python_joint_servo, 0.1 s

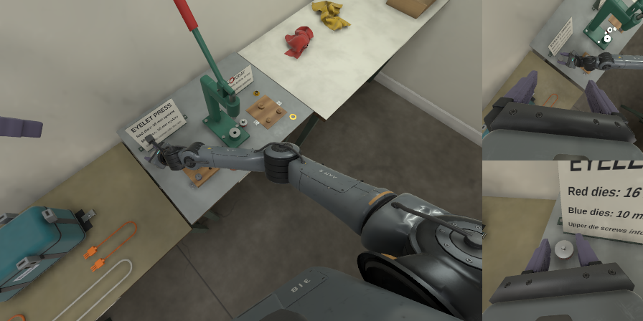R joints 52 -1 -79 52 -9 -25 -117, 661 152 36, 66 47 -59, 58 -81 0, 50. L joints 136 45 -117 91 -70 33 -85, 571 249 470, 29 -31 -91, -72 -69 1, 94. Torso joints 462. Base. Camera 209 -27 749, 32 -17 -93, -48 -88 0
right.servo_j([0.902, -0.013, -1.377, 0.904, -0.159, -0.439, -2.046])
right.gripper.move(0.050)
left.servo_j([2.378, 0.787, -2.039, 1.582, -1.217, 0.569, -1.485])
left.gripper.move(0.094)
torso.move(0.462)
base.move(0.000, 0.000, 0.000)

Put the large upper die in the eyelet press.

right.servo_j([0.893, -0.034, -1.389, 0.855, -0.137, -0.408, -2.054])
